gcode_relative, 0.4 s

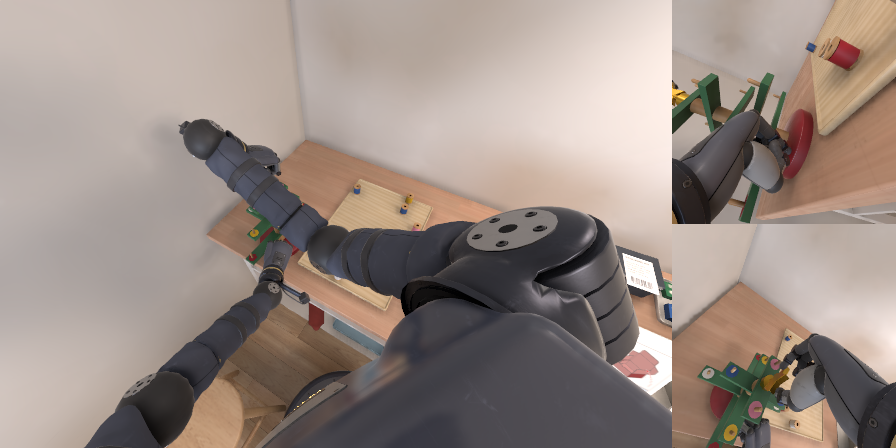R 611 -220 291, 0 0 -100, 25 -97 0, 16, tips 8 24 124, 16 68 126, 6 44 73, -10 41 65, -21 39 58. L 551 -181 33, 62 -11 -78, -40 81 -43, 0, tips 21 -44 80, 17 -50 125, 6 -43 74, -10 -40 66, -22 -39 60. Base. Head -40 54. Camera 102 -43 781, 45 -38 -81, -64 -77 0

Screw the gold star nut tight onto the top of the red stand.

T1 G91 G1 X-1.9 Y0.9 Z4.7 A0.0 B0.0 C22.0 S19.0
T1 M100 (thumb) 0.5 -2.6 0.5
T1 M100 (index) 0.1 2.8 0.8
T1 M100 (middle) 0.0 -0.1 2.9
T1 M100 (ring) 0.0 0.0 1.0
T1 M100 (little) 0.1 0.0 1.3
